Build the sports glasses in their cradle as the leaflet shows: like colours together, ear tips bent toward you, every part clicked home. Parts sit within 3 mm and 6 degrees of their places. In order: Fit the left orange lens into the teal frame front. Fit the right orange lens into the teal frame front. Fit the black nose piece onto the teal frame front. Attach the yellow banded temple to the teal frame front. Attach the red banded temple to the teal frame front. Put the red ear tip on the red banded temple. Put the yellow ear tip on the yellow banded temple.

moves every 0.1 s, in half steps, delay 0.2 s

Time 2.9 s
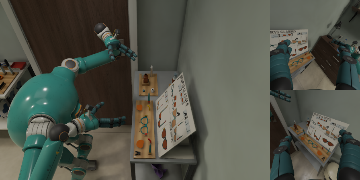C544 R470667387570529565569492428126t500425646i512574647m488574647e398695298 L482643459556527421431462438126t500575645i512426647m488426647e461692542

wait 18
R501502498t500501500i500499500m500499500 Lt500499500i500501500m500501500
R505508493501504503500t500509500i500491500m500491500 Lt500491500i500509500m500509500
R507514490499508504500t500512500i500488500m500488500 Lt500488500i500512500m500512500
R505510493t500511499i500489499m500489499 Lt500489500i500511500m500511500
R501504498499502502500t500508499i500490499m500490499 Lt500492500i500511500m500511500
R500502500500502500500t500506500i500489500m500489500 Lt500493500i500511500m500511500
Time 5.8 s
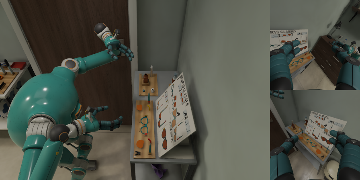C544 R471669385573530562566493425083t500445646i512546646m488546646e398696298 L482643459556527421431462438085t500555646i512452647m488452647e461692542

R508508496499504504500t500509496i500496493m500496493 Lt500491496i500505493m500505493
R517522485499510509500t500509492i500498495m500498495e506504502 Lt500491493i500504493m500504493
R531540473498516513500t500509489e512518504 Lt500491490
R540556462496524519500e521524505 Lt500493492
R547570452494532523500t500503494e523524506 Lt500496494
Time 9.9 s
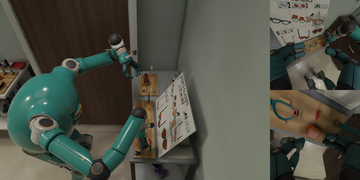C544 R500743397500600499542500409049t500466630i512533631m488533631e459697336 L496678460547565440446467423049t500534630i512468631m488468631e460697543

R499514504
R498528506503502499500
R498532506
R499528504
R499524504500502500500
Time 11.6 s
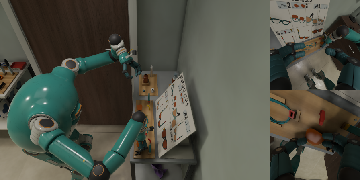C544 R500751399500600501540501408037t500472631i512526632m488526632e458702336 L496678460547565440446467423049t500534630i512468631m488468631e460697543

R499490497
R498484506500498500500t500503499
R491484520500496500500
R483488542500494500500
R478494560500492500500t500503499i500497499m500497499
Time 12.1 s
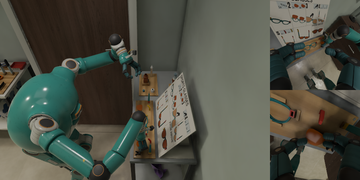C544 R499750399500600501541501409037t500472629i512527630m488527631e459701336 L496678460547565440446467423049t500534630i512468631m488468631e460697543

R480498578500490500500
R486498590500486500500e531500568
R502498596500486500500e532498578
R519498596500486500500e531494589
R534500584500488500500
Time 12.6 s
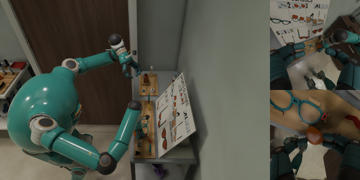C544 R495748416500600501549501413036t500473629i512527630m488526630e465702349 L496678460547565440446467422049t500534630i512468631m488468631e460697543

R546500571503490499500
R545502551503492499500
R537508535501494498500
R521508522
R509504508
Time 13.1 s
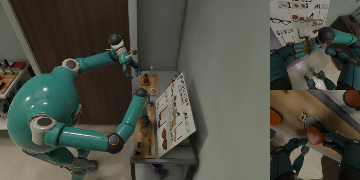C544 R504748438499600501558501418036t500473629i512527630m488526630e471700371 L496678461547565440446467422049t500534630i512468631m488468631e460697543

hold
hold
hold
R500502500498492499500
R498504499498482499500
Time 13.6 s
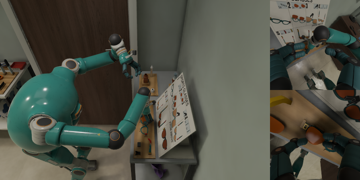C544 R507749440500600501559501419036t500473629i512527630m488526630e472700374 L496678460547565440446467423049t500534630i512468631m488468631e460697543

R499504497498480499500
R499504497498480499500
R499504497498480499500
R499504497500482500500
R499506497500490500500
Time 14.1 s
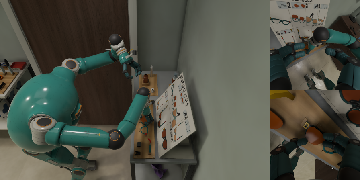C544 R507750440501600500569500428036t500473629i512527630m488526630e472700374 L496678460547565440446467423049t500534630i512468631m488468631e460697543

R500508500
R500508500
R500506500
hold
hold
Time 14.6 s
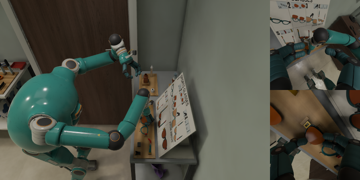C544 R507751439501600500575499434036t500473629i512527630m488526630e471701374 L496678460547565440446467423049t500534630i512468631m488468631e460697543

Rt500501500i500499500m500498500
Rt500500499i500500501m500500501
Rt500498500i500502500m500502500
Rt500497500i500503500m500503500
Rt500496501i500505500m500505500
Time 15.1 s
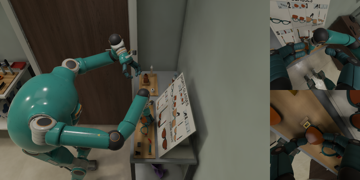C544 R507752439501600500575499434037t500473629i512526631m488526630e471701374 L496678460547565440446467423049t500534630i512468631m488468631e460697543

R500502500t500496500
Rm500505501
hold
Rm500504502
hold
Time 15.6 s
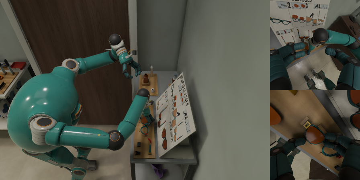C544 R507752439501600500575499434046t500467629i512531631m488530629e471701374 L496678460547565440446467423049t500534630i512468631m488468631e460697543

R500498500m500504502
R500494500
R500494500
Rm500500499
R500498500m500498499
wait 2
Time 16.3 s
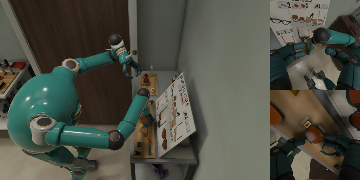C544 R507751439501600500575499434048t500467629i512532631m488533631e471701374 L496678460547565440446467423049t500534630i512468631m488468631e460697543

R503496502t500507500i500492500m500491500
R505494506502498501500t500511500i500488500m500488500
R504496508t500512500i500488500m500488500
R505498506501500503500t500502499i500499499m500500499
R505500503t500506497i500496498m500496498
R502502501t500499500i500497500m500497500
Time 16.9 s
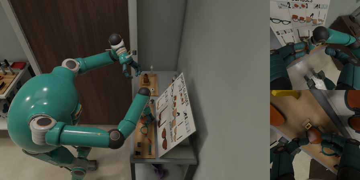C544 R508750441500600501576500435026t500478629i512521631m488521630e472700375 L496678460547565440446467423049t500534630i512468631m488468631e460697543

R500506500t500501501
R500510500t500499501i500500501m500500501
R500512500t500508497i500494498m500494498
R500512500t500502500i500499500m500499500
R500510500t500503499i500497499m500497499
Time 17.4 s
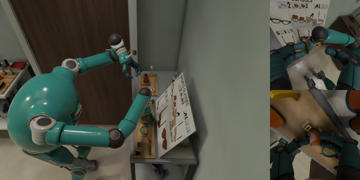C544 R508751441499600501575501434023t500479629i512518630m488519630e472701376 L496678460547565440446467423049t500534630i512468631m488468631e460697543

R500508500t500498502i500502501m500502501
Rt500498502i500503501
Rt500497502i500504502m500502502
Rt500497502m500503502
Rt500496502
R499504497500500500500t500492502i500507502m500507502
R498490492501502498500t500483503i500518502m500517502
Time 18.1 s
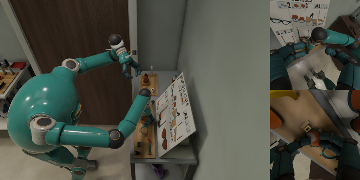C544 R508752441500600501575501434018t500482628i512517630m488517629e471701376 L496678460547565440446467423049t500534630i512468631m488468631e460697543

R500472483503506495500t500478504i500522502m500522503e500482471 L500502500502500501500
R498454460506512487500t500484502i500516501m500521502 L502514501505500503500
R496446442511516481500t500496500i500504501m500507501 L503530499509498508500
R495448429513520477500t500504499i500497500m500497500 L504550501515496513500
R496450424513524475500t500505499m500494499 L508564503520496516500
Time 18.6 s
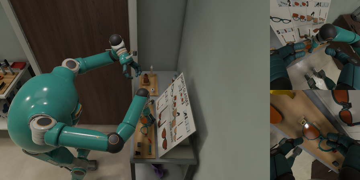C544 R508745435507600504571498430060t500461632i512538632m488539633e471699369 L496680461545567442447468422049t500534630i512468631m488468631e460697543

R496456422514524473500 L509574504524496521500e505494493
R494462423515524474500i500498500 L509582504526496525500e504488498
R494468423514524476500m500499500 L508584506527494524500e505490496
R496474424513524475500 L508586506526494523500e506488492
R496474424514524473500 L511588505527494524500e509490487
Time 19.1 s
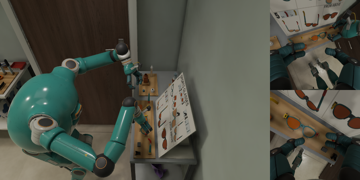C544 R507733414534593513552493415051t500466631i512534632m488533632e463696342 L498700462533585459456476414049t500534630i512468631m488468631e461697542

R496476424514524473500 L511590505527496524500e511488484
R497480423513524475500 L509592504526496523500e515498474
R497478423514524476500 L509590504526494523500e516500472
R495478426514522476500 L509590504524494521500e517502468
R495478426513522475500 L508584503521496519500e517512465
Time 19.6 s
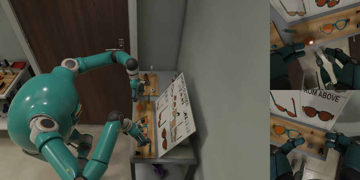C544 R507726393559580513529494405050t500466631i512533632m488533632e446694320 L501725464514598484464490407049t500534630i512468631m488468631e463695537

R497480437510520478500 L506568502515498513500
R497486452510516482500 L503550502510498510500
R498492474505508489500 L503526502
hold
L500500500
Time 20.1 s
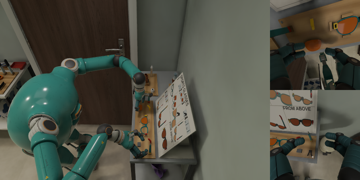C544 R506720377575565509511501401050t500466631i512533632m488533632e427688307 L502743464500600500467500405049t500534630i512468631m488468631e467698530

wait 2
Rt500496505i500505505m500505505
Rt500486512i500518512m500518513
Rt500471515i500527514m500527514
Rt500470510i500530509m500529509
Rt500475502
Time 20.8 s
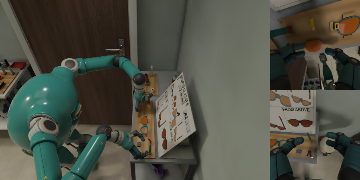C544 R506720377576565509511501401063t500460637i512540638m488540638e425687306 L502744464500600500468500405049t500534630i512468631m488468631e467699529

Rt500486499i500512500m500511500
Ri500506500m500507500
hold
Rt500505500i500496500m500495500 L499504502
Rm500495500 L497518508503498499500
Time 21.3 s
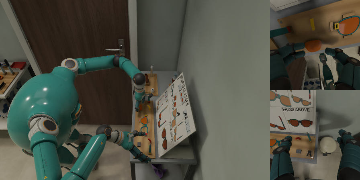C544 R506720377576565509511501401126t500425646i512573647m488572647e425687306 L502744464500600500468500405049t500534630i512468631m488468631e467699529

L496534512503496499500
Rt500504499i500497499m500497499 L496536509
Rt500501500i500501500m500501500 L497528505
Rt500504501i500497501m500497501 L499514502
Rt500501500i500498500m500498500
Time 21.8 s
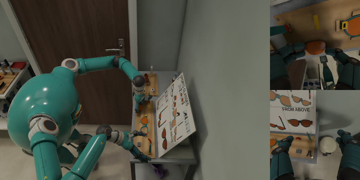C544 R506720377576565509511501401120t500431646i512568647m488568647e425687306 L502749466500600501469501405049t500534630i512468631m488468631e466701531

Rt500503501i500496501m500496501 L500502500
Rt500508502i500494501m500493501
Rt500499499i500502499m500502499 Lt500496500i500504500m500504500
Rt500502500i500498500m500498500 Lt500488500i500512500m500512500
Rt500496499i500502499m500503499 Lt500499501i500502500m500512500
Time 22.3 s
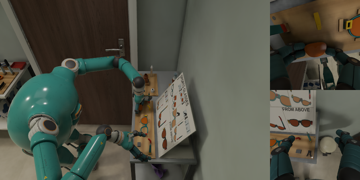C544 R506720377576565509511501401111t500436647i512564648m488564648e425687306 L502751467500600501469501405049t500534630i512468631m488468631e466702531

Rt500498499i500501499 Lt500501499m500499499
Lt500498498i500502497m500499498
Li500502498m500498498
Rt500499500 L500500500t500495498i500503498m500501499
L500492500t500496499
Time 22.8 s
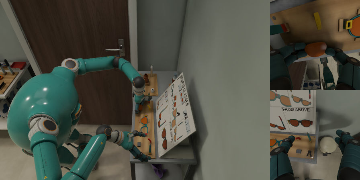C544 R506720377576565509511501401114t500434646i512565647m488565647e425687306 L501751467500600501469501405045t500533630i512469631m488472631e465702531

L501486498t500496499i500505499m500503500
L502480487
L504476473502498501500
L505476450
L507480430
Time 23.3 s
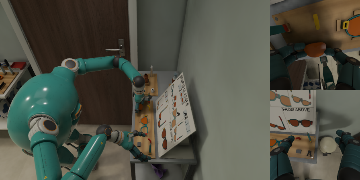C544 R506720377576565509511501401115t500433646i512565646m488565647e425687306 L502749465500600501469501405043t500531629i512469630m488473630e466701530

L506484414
L505490404499500497500
L508500404
L511508406
L519516416500498500500
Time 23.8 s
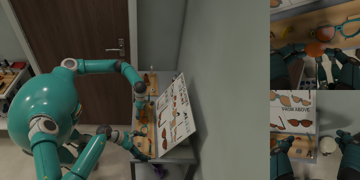C544 R506720377576565509511501401115t500433646i512565646m488565647e425688306 L503744446500600501470501405043t500531629i512469630m488473631e472698512

L525520428
L523520448
L515520467
L509512484499500497500
hold
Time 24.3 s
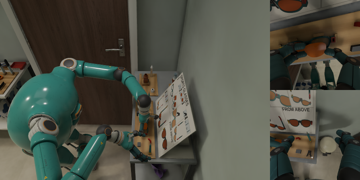C544 R506720376576565509511501401115t500433646i512565646m488565647e425688306 L508748424499600502471502404043t500531629i512469630m488473631e473698489

hold
hold
Rt500505500i500495500m500497500 L497502501494500501500
Rt500512500i500489500m500489500 L494506498491500503500
Rt500504501i500497501m500498501 L496508499
